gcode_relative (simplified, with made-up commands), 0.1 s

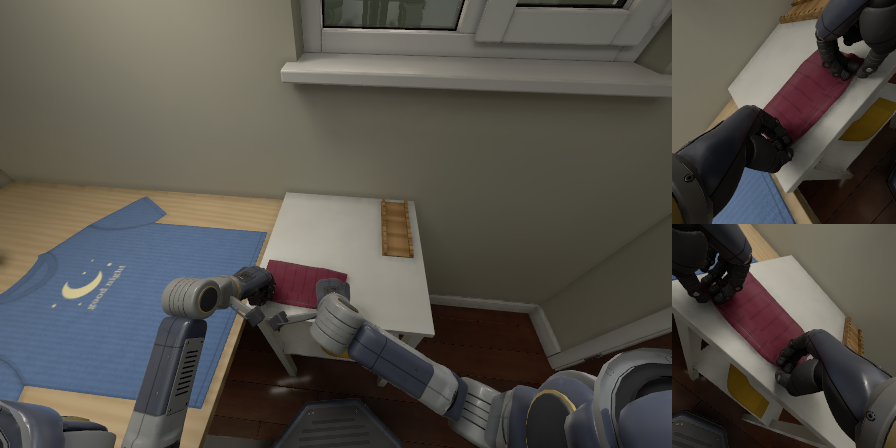R 369 2 814, 0 0 -100, 100 2 0, 3, tips 15 41 123, 23 63 125, 6 56 124, -10 42 58, -22 41 53. L 408 161 815, 0 0 -100, -88 48 0, 4, tips 15 -39 124, 21 -59 125, 4 -57 125, -13 -54 122, -28 -56 109. Base. Camera 110 -5 1423, 67 -4 -74, -6 -100 0

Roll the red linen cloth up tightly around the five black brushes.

T1 G91 G1 X-0.2 Y-0.3 Z-0.5 A0.0 B0.0 C0.0 S6.0
T1 M100 (thumb) 0.0 -1.1 0.6
T1 M100 (index) 0.9 0.8 0.7
T1 M100 (ring) 0.0 -0.8 1.3
T2 G91 G1 X0.0 Y0.0 Z0.0 A0.0 B0.0 C0.0 S5.8
T2 M100 (thumb) 0.4 1.1 0.7
